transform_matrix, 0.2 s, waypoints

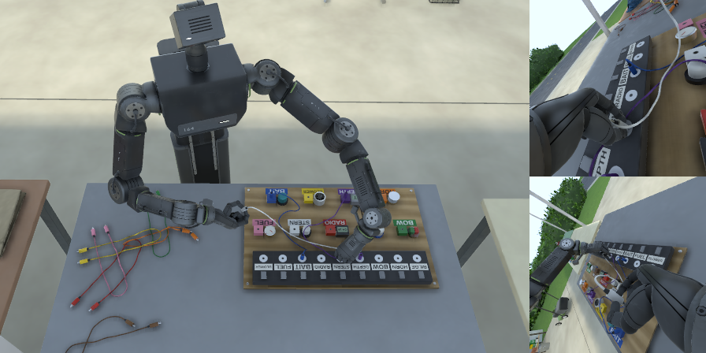R 384 51 209, -46 88 -11, 75 33 -57, 3, tips 14 28 90, 15 48 91, 6 38 53, -8 36 47, -18 35 43. L 565 329 55, -6 -3 -100, -38 93 0, 1, tips 10 -29 104, 18 -46 105, 5 -38 53, -8 -36 47, -18 -35 43. Base. Camera 1162 -169 1436, -57 21 -79, 31 95 3
right matrix: 0.466 0.754 -0.463 0.384 0.347 0.326 0.879 0.051 0.814 -0.571 -0.109 0.209; gripper: 0.003; thumb: 0.014 0.028 0.090; index: 0.015 0.048 0.091; middle: 0.006 0.038 0.053; ring: -0.008 0.036 0.047; little: -0.018 0.035 0.043
left matrix: -0.924 -0.378 -0.063 0.565 -0.377 0.926 -0.027 0.329 0.068 -0.002 -0.998 0.055; gripper: 0.001; thumb: 0.010 -0.029 0.104; index: 0.018 -0.046 0.105; middle: 0.005 -0.038 0.053; ring: -0.008 -0.036 0.047; little: -0.018 -0.035 0.043
base: 0.000 0.000 0.000

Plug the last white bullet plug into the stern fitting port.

right matrix: 0.467 0.753 -0.463 0.385 0.346 0.326 0.880 0.051 0.814 -0.571 -0.108 0.208; gripper: 0.000; thumb: 0.015 0.033 0.088; index: 0.017 0.042 0.087; ring: -0.008 0.035 0.047
left matrix: -0.924 -0.376 -0.067 0.563 -0.375 0.927 -0.027 0.329 0.072 0.000 -0.997 0.047; gripper: 0.000; thumb: 0.014 -0.045 0.098; index: 0.016 -0.030 0.098; ring: -0.009 -0.035 0.047
